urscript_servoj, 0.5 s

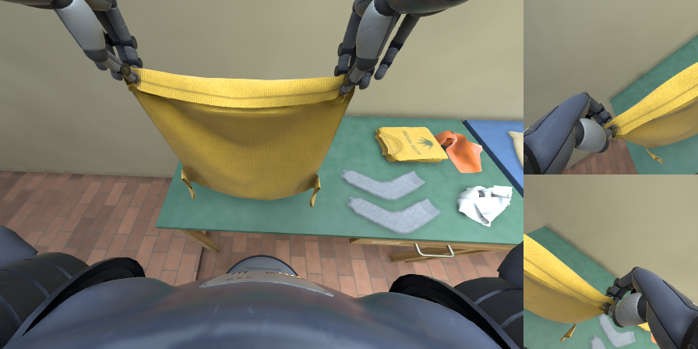R joints 123 38 -69 127 97 -107 89, 368 -106 1275, 4 0 -100, 100 -1 4, 0, tips 17 43 122, 22 58 126, 4 57 124, -12 53 122, -27 55 109. L joints 120 60 -65 130 98 -106 70, 372 213 1274, 4 0 -100, -100 0 -4, 0, tips 17 -48 120, 16 -62 125, 3 -57 124, -12 -54 122, -27 -56 109. Torso joints 722. Base. Head 3 58. Camera 119 4 1419, 53 3 -85, 5 -100 0
servoj([2.1466, 0.6688, -1.1965, 2.2107, 1.6867, -1.8729, 1.5472]) # right
rq_move(255) # right
set_thumb([0.017, 0.043, 0.122]) # right
set_index([0.022, 0.058, 0.126]) # right
set_middle([0.004, 0.057, 0.124]) # right
set_ring([-0.012, 0.053, 0.122]) # right
set_little([-0.027, 0.055, 0.109]) # right
servoj([2.0928, 1.0458, -1.1289, 2.2645, 1.7074, -1.8495, 1.2210]) # left
rq_move(255) # left
set_thumb([0.017, -0.048, 0.120]) # left
set_index([0.016, -0.062, 0.125]) # left
set_middle([0.003, -0.057, 0.124]) # left
set_ring([-0.012, -0.054, 0.122]) # left
set_little([-0.027, -0.056, 0.109]) # left
set_torso([0.722])
set_base([0.000, 0.000, 0.0000])
set_head([0.0519, 1.0139])

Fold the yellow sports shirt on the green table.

servoj([2.3443, 0.6922, -1.2994, 2.2120, 1.8275, -1.7949, 1.5615]) # right
set_thumb([0.017, 0.058, 0.116]) # right
set_index([0.021, 0.047, 0.121]) # right
set_middle([0.004, 0.054, 0.123]) # right
servoj([2.2461, 1.0569, -1.1863, 2.2661, 1.8218, -1.8564, 1.2464]) # left
set_thumb([0.020, -0.074, 0.103]) # left
set_index([0.019, -0.039, 0.116]) # left
set_middle([0.004, -0.048, 0.119]) # left
set_base([0.000, 0.000, -0.0001])
set_head([0.0490, 1.0137])
